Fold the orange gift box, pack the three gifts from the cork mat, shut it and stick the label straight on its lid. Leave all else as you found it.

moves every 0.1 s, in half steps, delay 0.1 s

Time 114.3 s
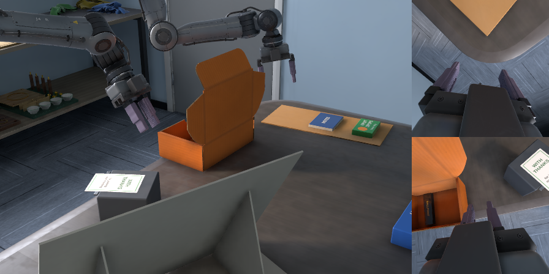C525 R462627542548579461437500422030e375552512 L558643665515598486401515501093e461601675

B500502497
B501509487
B503518472
B504528458
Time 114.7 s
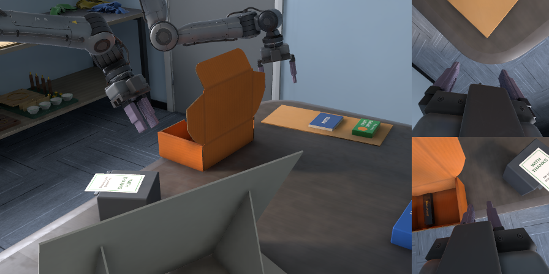C525 R461627541547579460436500423030e374552514 L559644663515598486401515503093e463601675

B506535447
B507541439
B508544433
B509546429
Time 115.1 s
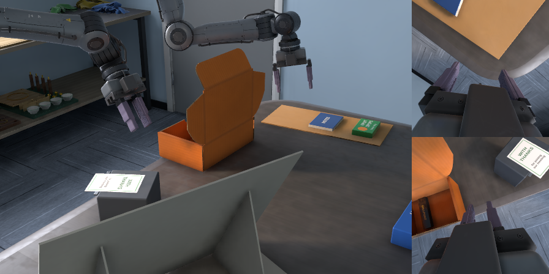C525 R455627543540579454425500434030e365552529 L571643648512598484403515518093e478601674

B509546430
B508544433
B507539440
B506533449
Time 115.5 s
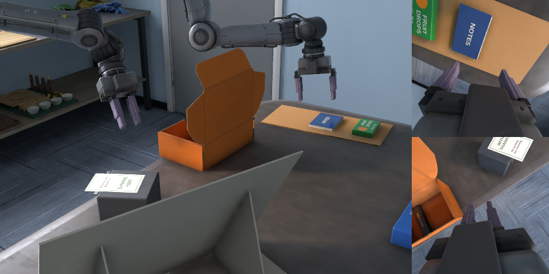C525 R448627546530579446412500452030e357552552 L584643624509598482409515539093e498601669

B504525461
B502516475
B501507489
hold
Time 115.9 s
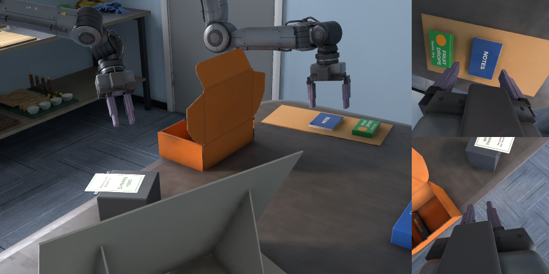C525 R444627549523579443407500464030e354552566 L589643608506598481415515550093e509601665

hold
hold
hold
L499510502511500512500
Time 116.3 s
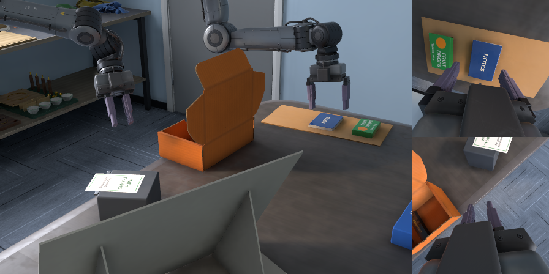C525 R444627549522579442407500464030e354552566 L588643608506598480415515550093e509601664

L497524503520502521500
L500536500514502515500
L499544502506500506474
L496536505503500503500
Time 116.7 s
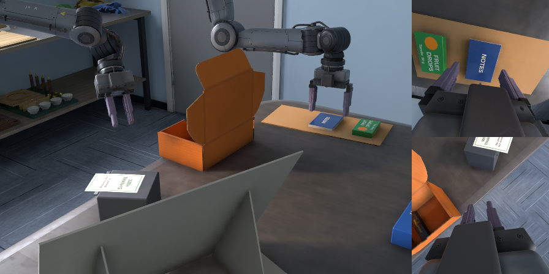C525 R444626548522579442407500464030e354552567 L588648608496599490415502552093e515599662

L497520501
L503506497
hold
hold
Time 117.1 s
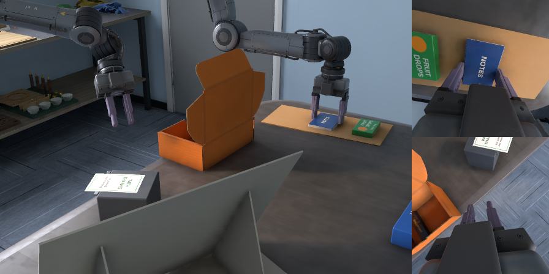C525 R444627549522579442407500464030e354552567 L588653608494599491415500552073e517599663

hold
L500502500500500500490
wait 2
L500472500492500491500
L496446501485498482500
L483442501484494484500
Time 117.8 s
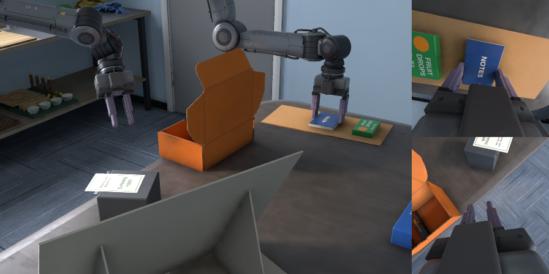C525 R444627549522579442407500464030e354552567 L588651608497599489415503552073e515600663

L466452502487488489500
L439464499490478497500
L413478501494470504500
L403486502495466509500
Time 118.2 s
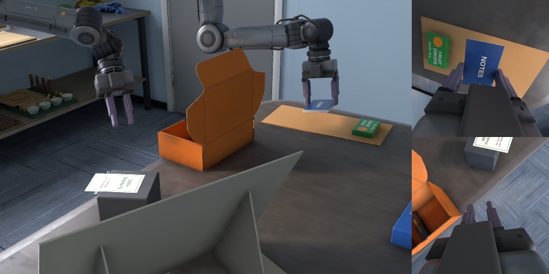C525 R444627549522579442407500464030e354552567 L580640608508597479411516542073e502602667

L403488502494466511500
L403486500494466511500e449502567
L401486499495466509500e466500584
L400486503495466509500e473496582
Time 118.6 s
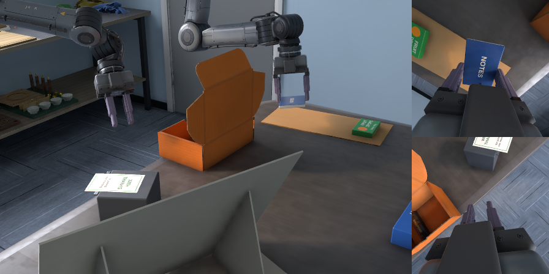C525 R444627549522579442407500464030e354552567 L558636609507597477402511516073e488603679

L403486502493466508500e485494577
L404486496493464508500e507494576
L408486491494464511500e532496569
L412488480494466511500
